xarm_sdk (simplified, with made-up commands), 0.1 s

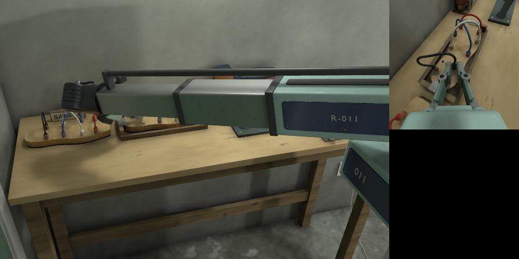R 507 -631 67, -73 -39 -56, -47 88 0, 11. Camera 622 396 713, -23 -79 -57, -96 27 2
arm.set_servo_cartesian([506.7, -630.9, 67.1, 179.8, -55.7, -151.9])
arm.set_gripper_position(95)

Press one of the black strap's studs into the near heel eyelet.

arm.set_servo_cartesian([501.2, -620.2, 63.7, 179.9, -55.7, -152.0])
arm.set_gripper_position(0)
